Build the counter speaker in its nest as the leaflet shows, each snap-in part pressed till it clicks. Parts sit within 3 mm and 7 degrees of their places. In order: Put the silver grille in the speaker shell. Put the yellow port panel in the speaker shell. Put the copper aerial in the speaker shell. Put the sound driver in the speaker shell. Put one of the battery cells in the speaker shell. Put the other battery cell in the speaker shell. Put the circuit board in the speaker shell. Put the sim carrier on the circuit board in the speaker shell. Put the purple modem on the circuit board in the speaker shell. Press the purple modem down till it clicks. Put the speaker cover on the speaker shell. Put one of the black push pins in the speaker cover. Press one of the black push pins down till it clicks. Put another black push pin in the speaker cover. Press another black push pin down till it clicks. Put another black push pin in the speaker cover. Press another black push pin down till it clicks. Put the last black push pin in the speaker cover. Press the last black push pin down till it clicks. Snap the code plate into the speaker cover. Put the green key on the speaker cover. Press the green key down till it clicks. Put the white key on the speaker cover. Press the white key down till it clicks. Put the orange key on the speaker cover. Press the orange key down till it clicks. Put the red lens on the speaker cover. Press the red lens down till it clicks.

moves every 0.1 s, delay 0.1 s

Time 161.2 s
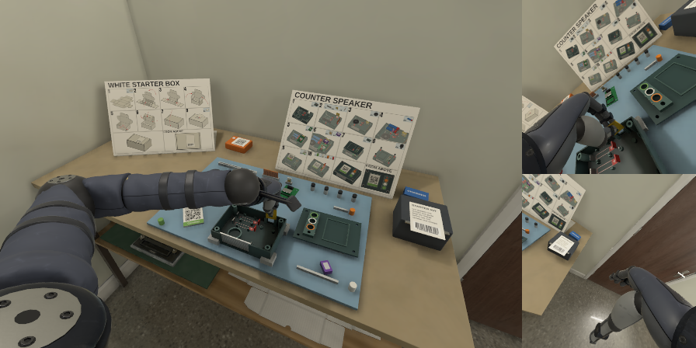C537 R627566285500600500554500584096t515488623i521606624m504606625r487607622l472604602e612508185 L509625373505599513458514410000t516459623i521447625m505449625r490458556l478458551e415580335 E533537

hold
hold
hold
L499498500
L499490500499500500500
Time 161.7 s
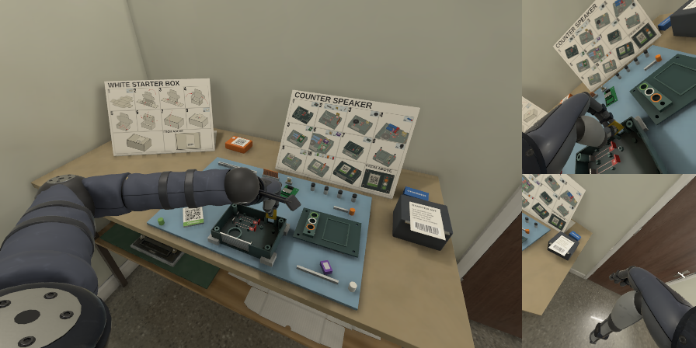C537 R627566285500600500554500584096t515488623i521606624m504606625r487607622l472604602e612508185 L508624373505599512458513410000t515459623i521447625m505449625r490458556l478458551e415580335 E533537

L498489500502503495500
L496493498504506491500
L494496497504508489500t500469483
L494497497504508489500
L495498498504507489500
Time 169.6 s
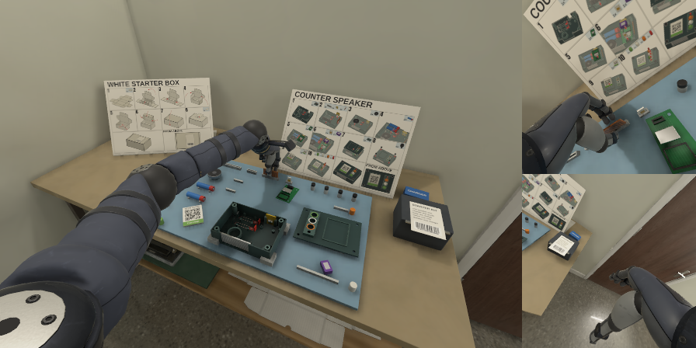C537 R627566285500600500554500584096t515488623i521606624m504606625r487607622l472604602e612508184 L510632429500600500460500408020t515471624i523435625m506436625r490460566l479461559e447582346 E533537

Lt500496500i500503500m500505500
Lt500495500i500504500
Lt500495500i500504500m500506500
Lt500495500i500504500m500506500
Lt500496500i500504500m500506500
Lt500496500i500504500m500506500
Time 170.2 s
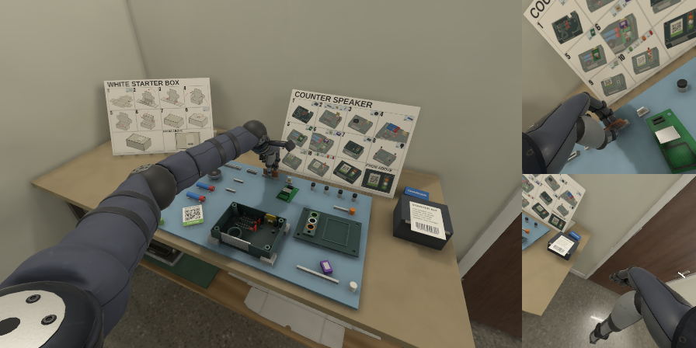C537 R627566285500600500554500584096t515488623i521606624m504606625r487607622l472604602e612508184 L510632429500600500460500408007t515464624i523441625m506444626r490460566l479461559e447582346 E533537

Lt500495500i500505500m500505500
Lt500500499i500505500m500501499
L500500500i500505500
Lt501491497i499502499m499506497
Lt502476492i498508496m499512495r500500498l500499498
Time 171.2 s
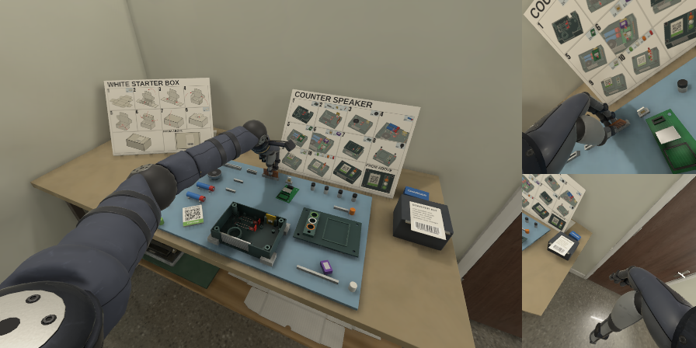C537 R627566285500600500554500584096t515488623i521606624m504606625r487607622l472604602e612508184 L510632429500600500460501408000t516459624i526448625m507448626r490459562l479460555e448582346 E533537

L500490499r500499497l500500498
L500487499e498491502
L500487497499497500500t505464480r500499497l500499498
L500486491499491501500
L500486482499486501500
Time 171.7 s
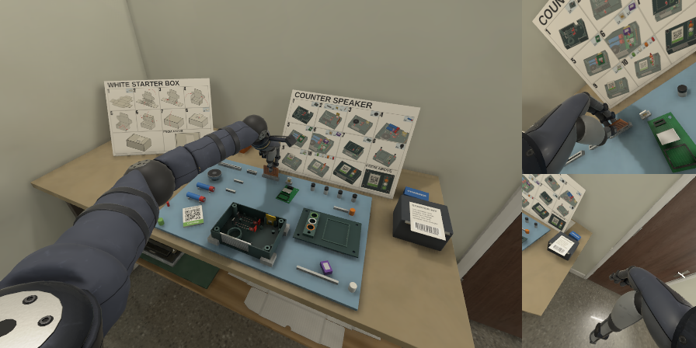C537 R627566285500600500554500584096t515488623i521606624m504606625r487607622l472604602e612508184 L510627428500600500464500407000t516459624i525448625m506448626r490458557l478459552e446579346 E533537

L500485471499480501500r500499499l500499499
L500486461498476502500
L500488455498473502500
L500490452498472503500
L500492451497472503500
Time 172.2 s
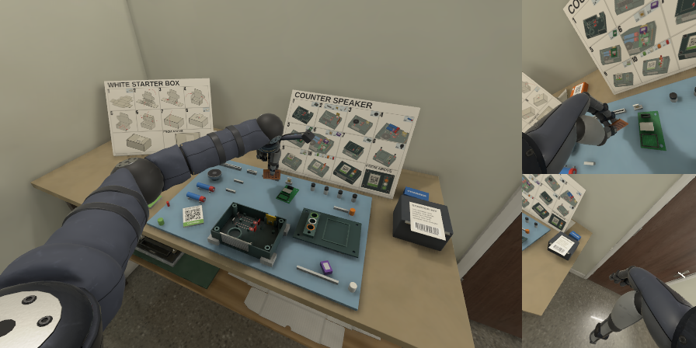C537 R627566285500600500554500584096t515488623i521606624m504606625r487607622l472604602e612508184 L510619408499600497506498400000t516459624i525448625m506448626r490458556l478458551e442579346 E533537

L501493450497472503500e512500502
L501495449498472504500e516499503
L502496450498472504500e517489505
L503497455497475503500e516466508
L501497460498478503500e515452508
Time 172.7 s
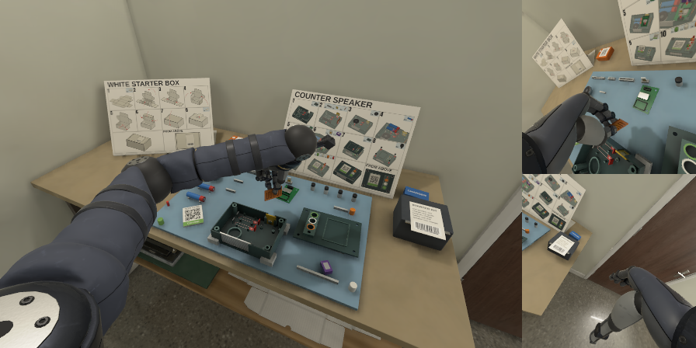C537 R627566285500600500554500584096t515488623i521606624m504606625r487607622l472604602e612508184 L511616381496600493555496417000t516459624i525448625m506448626r490458556l478458551e448572348 E533537

Re500499500 L499499463498478504500i494517491e516455505
Re501497501 L499500465498478504500e520463502
L500502469498479503500e519471500
L500505475498482503500e516483499
Re500500500 L501506483498487502500e513492499
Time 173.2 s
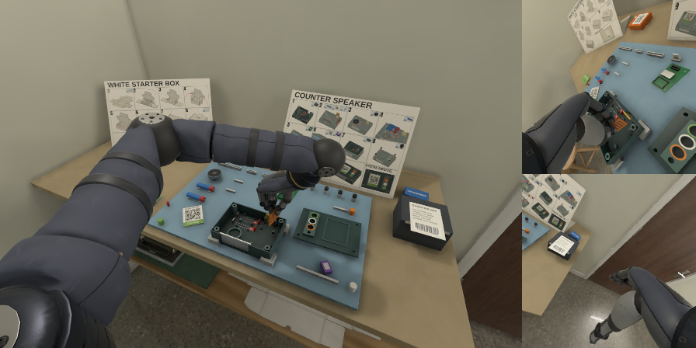C537 R627566285500600500554500584096t515488623i521606624m504606625r487607622l472604602e612508184 L510616362494599490583500445000t515459624i522447625m506448626r490458556l478458551e457554349 E533537

L501508491498492501500e509498500
L500508496499496501500e505499500
Le503500500
hold
L500500500t505465481
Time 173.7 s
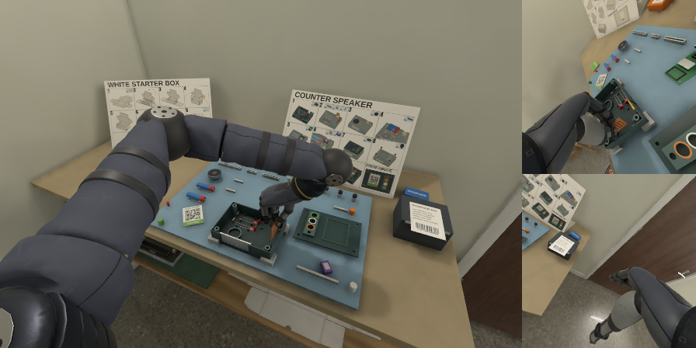C537 R627566285500600500554500584096t515488623i521606624m504606625r487607622l472604602e612508184 L510620359493599488589501454000t515459624i522447625m506448626r490458556l478458551e460554349 E533537

hold
hold
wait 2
L500500500499506498500e497491499
L500501500499510496500e491487499
L500503500499507497500e495490499
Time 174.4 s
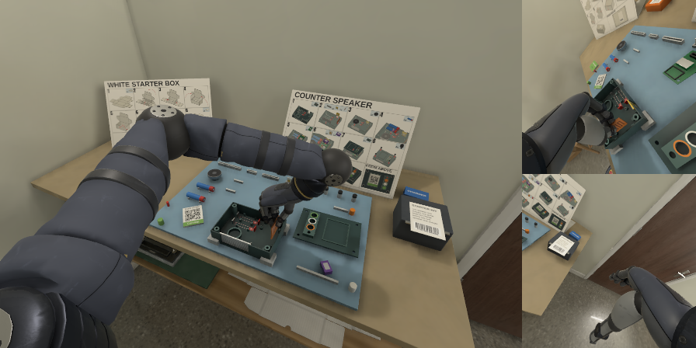C537 R627566285500600500554500584096t515488623i521606624m504606625r487607622l472604602e612508184 L510620359494599488586499449000t515459624i522447625m506448626r490458556l478458551e458551348 E533537

L500507500t504465481
L502508499500501499500e505495499
L504506499e507494499
L504505499500500500500
L501506499
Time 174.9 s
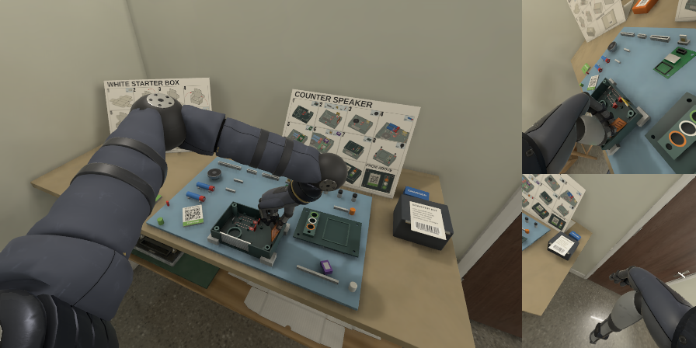C537 R627566285500600500554500584096t515488623i521606624m504606625r487607622l472604602e612508184 L512623358496599488583496445000t515459624i522446625m506448626r490458556l478458551e460549348 E533537

L501505501
L501502503500499500500
L501500502501496499500
L501500499502492499500
L500501498504492498500
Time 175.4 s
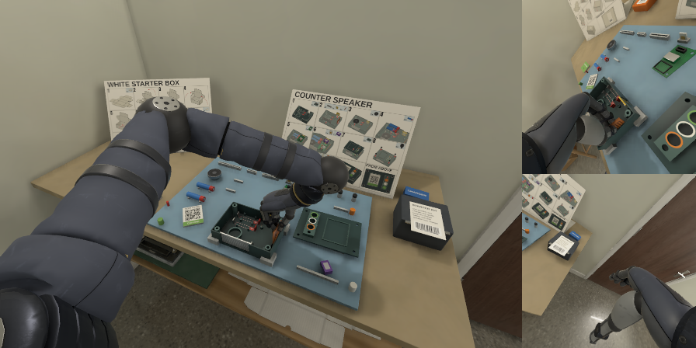C537 R627566285500600500554500584096t515488623i521606624m504606625r487607622l472604602e612508184 L512625359497599488586496449000t515459624i522446625m506448626r490458556l478458551e461550348 E533537

L499501497507495497500t503466481
L499502496508498497500
L499502496508500499500
L500503497506503503500
L501503498503505507500
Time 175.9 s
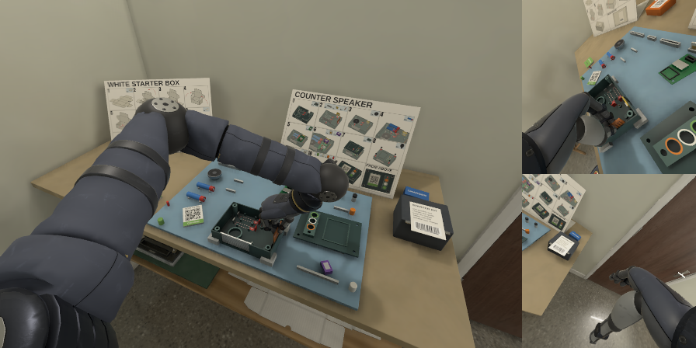C537 R627566285500600500554500584096t515488623i521606624m504606625r487607622l472604602e612508184 L512626358500600501588500453000t515459624i522447625m506448626r490458556l478458551e461550348 E533537

hold
hold
hold
hold
hold
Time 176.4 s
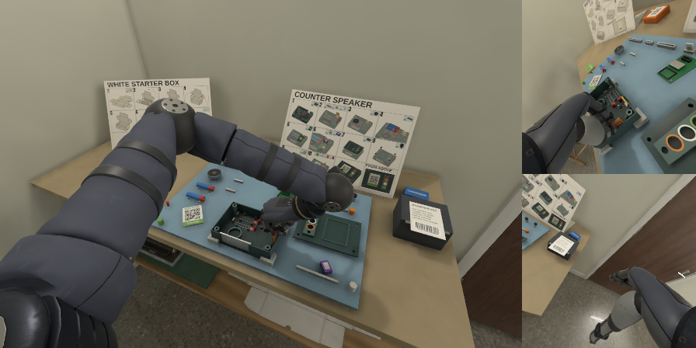C537 R627566285500600500554500584096t515488623i521606624m504606625r487607622l472604602e612508184 L512627357495600503586506450000t515459624i522447625m506448626r490458556l478458551e464550348 E533537

hold
L500501500t501482493i499509496m499510495
L500502500t500501500i500501500m500501500
L500502500t500502500i500499500m500499500
L500500500t500502500i500498500m500497500
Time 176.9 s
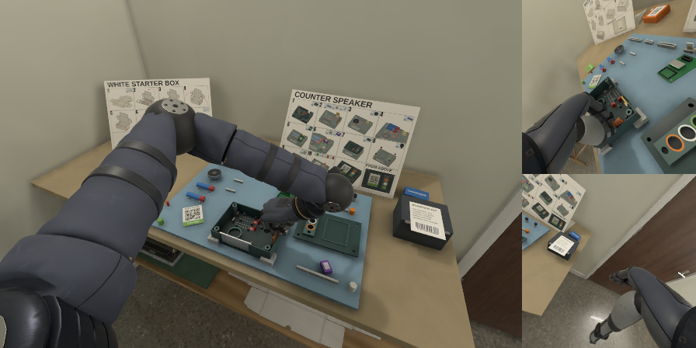C537 R627566285500600500554500584096t515488623i521606624m504606625r487607622l472604602e612508184 L512627357495600502586506450000t515461624i522445625m506447626r490458556l478458551e464551348 E533537

L499493501500503501500t500503499i500496499m500496499
L497487504500506501500t500508500i500492500m500490499r500501502l500501501
L490486514499513500500t500516500i500484500m500483499r500503503l501503503e480486499
L482488524498520499500t500522501i501479501m500480500r500501506l501502505e467484498
L474491533498525500500t500522500i501478500m500479500r500501504
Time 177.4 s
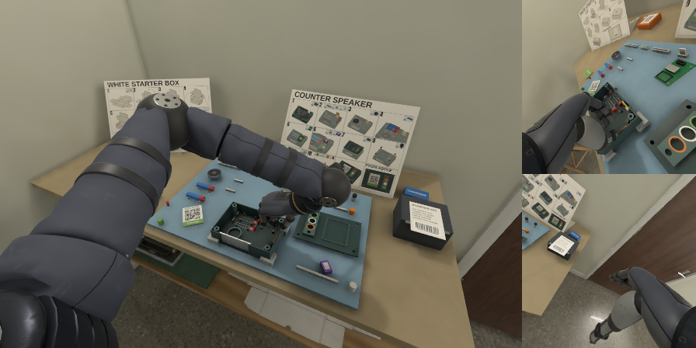C537 R627566285500600500554500584096t515488623i521606624m504606625r487607622l472604602e612508184 L509622362495600502578506438026t515473624i522432625m506432625r490460559l478461553e455545348 E533537

L471494539499527500500i501487500l500500502
L469495541499528499500i501494500r500500502l500500502
L469496541499528499500r500500502
L469497542499528500500r500500502l500500502
L469498542499527500500r500500502l500500502
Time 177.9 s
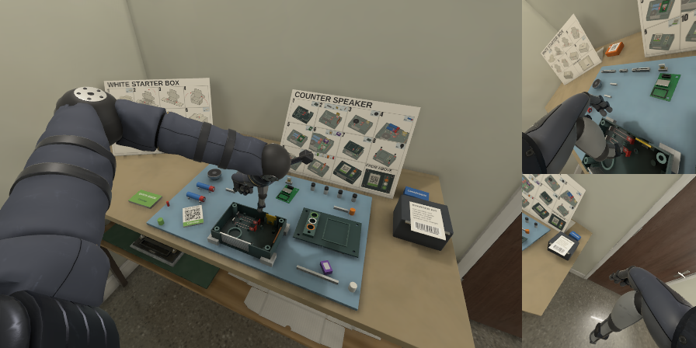C537 R627566285500600500554500584096t515488623i521606624m504606625r487607622l472604602e612508184 L493619383496600501537502407062t515492624i524415626m506415625r490460564l478461557e426546342 E533537

L469499542499527499500r500500502
L468500543499527499500
L468500543499528499500l501500501
L469501542500527498500
L472501538500525498500
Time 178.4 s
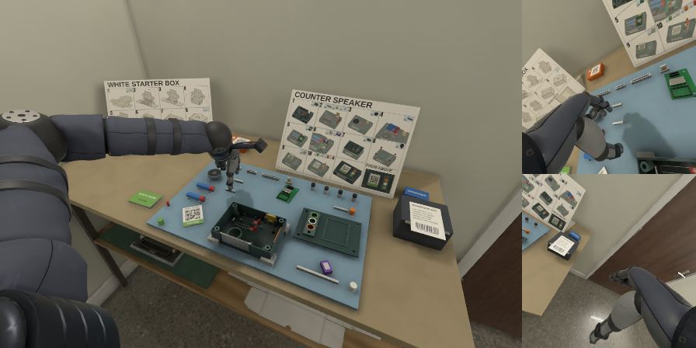C537 R627566285500600500554500584096t515488623i521606624m504606625r487607622l472604602e612508184 L476619406497600500485499401062t515492624i524415626m506415625r490460566l479461559e410552334 E533537

L474502535500523499500
L477502533500522499500
L478503531500521499500
L480504527501520499500
L485506521501518499500
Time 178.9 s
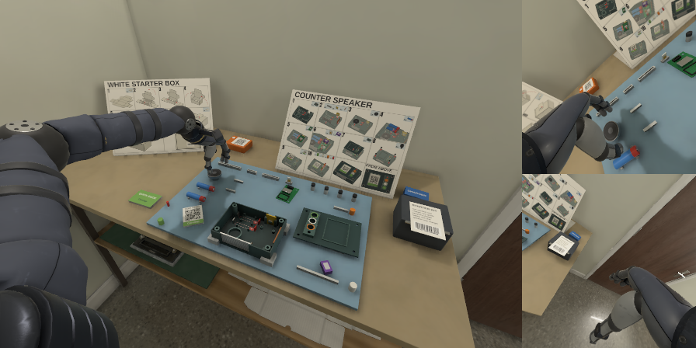C537 R627566285500600500554500584096t515488623i521606624m504606625r487607622l472604602e612508184 L462621424499600499445499416062t515492624i524415626m506415625r490460566l479461560e414557337 E533537

L490507514500514500500
L495508507500509500500
L499506503501505500500
L500503500
hold
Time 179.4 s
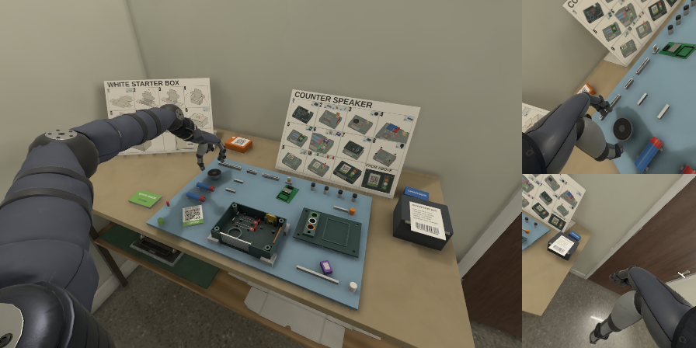C537 R627566285500600500554500584096t515488623i521606624m504606625r487607622l472604602e612508184 L459624430500600500430500428062t515492624i524415626m506415625r490460566l479461560e419561340 E533537

hold
hold
hold
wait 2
L501507499
L503514497
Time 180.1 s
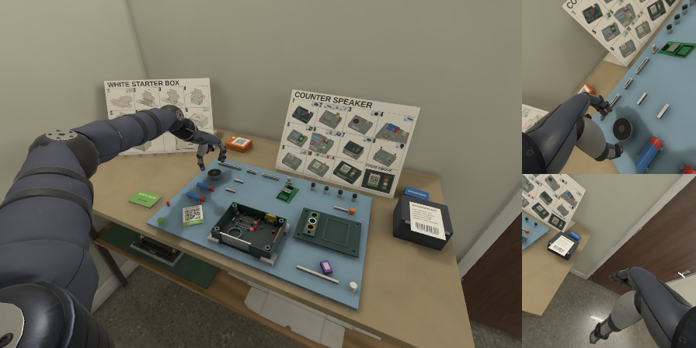C537 R627566285500600500554500584096t515488623i521606624m504606625r487607622l472604602e612508184 L459625430500600500431500428062t515492624i524415626m506415625r490460566l479461560e419561340 E533537

L503518497
L501517499
L500514500
L500509500
hold
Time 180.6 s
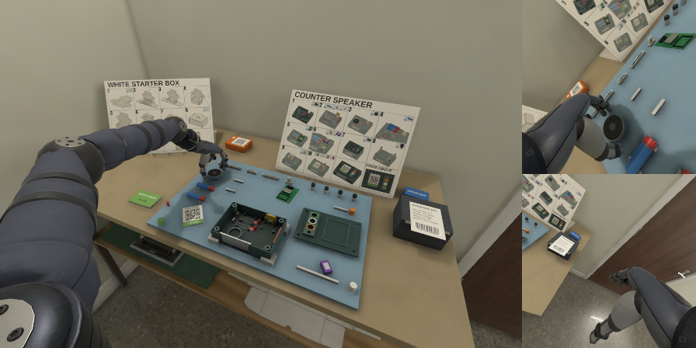C537 R627566285500600500554500584096t515488623i521606624m504606625r487607622l472604602e612508184 L459633429500600500430500428062t515492624i524415626m506415625r490460566l479461560e420565340 E533537

L500501500
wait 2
Lt500495500i500504500m500504500
Lt500494500m500505500
Li500504500m500505500
Lt500495500i500505500m500505500
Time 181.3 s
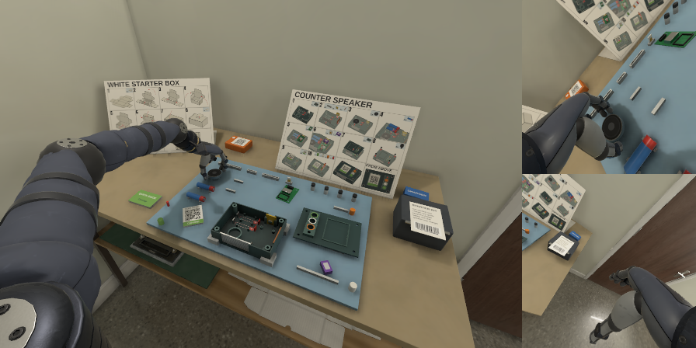C537 R627566285500600500554500584096t515488623i521606624m504606625r487607622l472604602e612508184 L459634429500600500430500428054t515487624i524418626m506419625r490460566l479461560e420565340 E533537

Lt500496500i500505500m500505500
Lt500496500i500505500m500505500
Lt500501500i500505500m500505500
Lt501500500i500501500m500501500
Lt501491499i500503499m500503499r500500499l500500499
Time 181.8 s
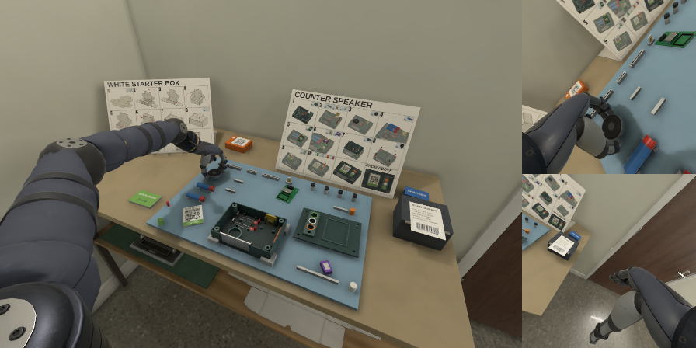C537 R627566285500600500554500584096t515488623i521606624m504606625r487607622l472604602e612508184 L459634429500600500431500428046t515486624i524425626m506425626r490460566l479461560e420565340 E533537

Lt501481497i499506499m500506498r500500497l500500497
Lt501477496i499510498m500509497
Lm500510497r500500497l501500497
L500499500t501478496i499512498m500511497r500500497
L500495500l501499498
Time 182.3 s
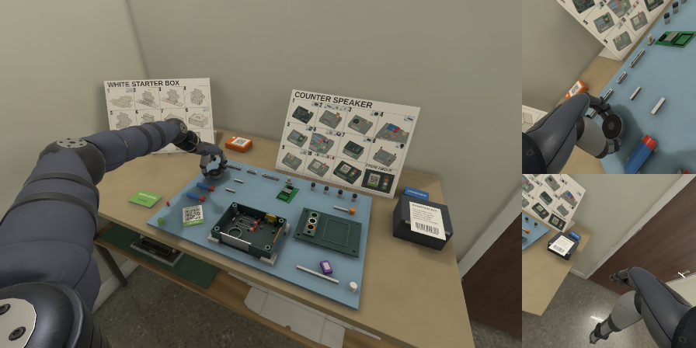C537 R627566285500600500554500584096t515488623i521606624m504606625r487607622l472604602e612508184 L459634429500600500430500428042t515482624i524424625m506425625r490460562l479461556e420565340 E533537

L501490499r500500497l500500498
L502486495500505500500
L504484489501511500500t502478495r500500497l500500498
L508485479501517501500
L510485470501522502500
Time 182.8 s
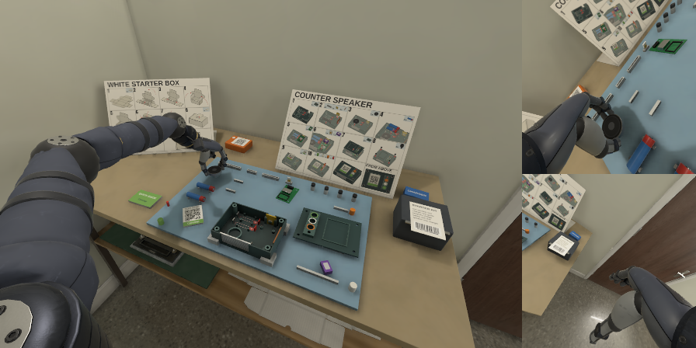C537 R627566285500600500554500584096t515488623i521606624m504606625r487607622l472604602e612508184 L461628425499600501423500436042t515482624i524425625m506425625r491460558l479460553e416562338 E533537

L513486463501525502500r499499499l500499499
L515488458501527502500
L517490455500529503500e486494491
L517492454500529503500r500498499l500499499e489495493
L517494454500528503500e492497493
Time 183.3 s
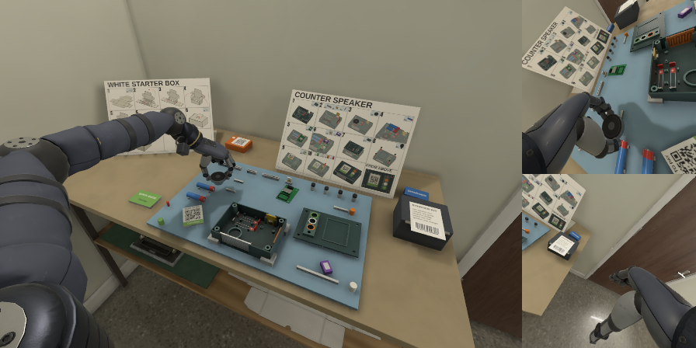C537 R627566285500600500554500584096t515488623i521606624m504606625r487607622l472604602e612508184 L469622404495600505402496481042t515482624i524425625m506425625r490459557l479459552e407560332 E533537

L517495454499528503500e496499496
L517496454499529504500e498498498
L516497454499529504500e500498500
L516499456499528504500e503498502
L515501458499527504500e506497504
